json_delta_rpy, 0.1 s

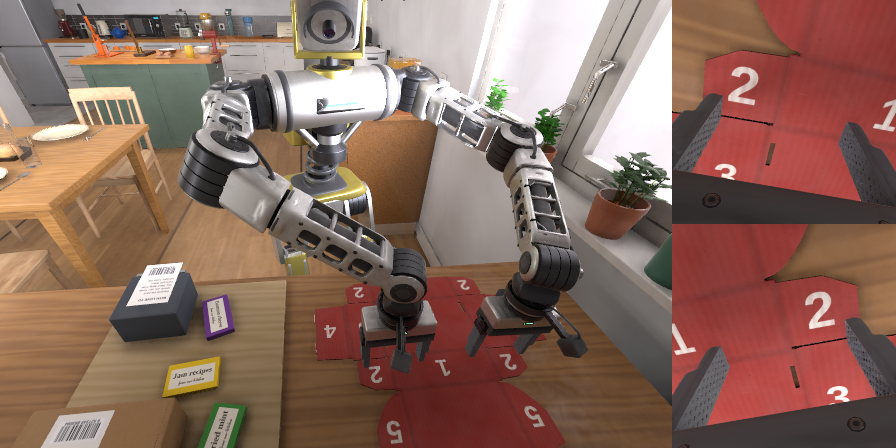R 503 -67 47, 1 5 -100, -30 -95 -5, 89. L 562 123 42, -2 -5 -100, -30 -95 5, 89. Base. Camera 738 -285 564, -74 32 -59, 39 92 1

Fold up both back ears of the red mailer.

{"right": {"position": {"x": 1.0, "y": 1.5, "z": -8.0}}, "left": {"position": {"x": -0.2, "y": -1.0, "z": -7.1}}}
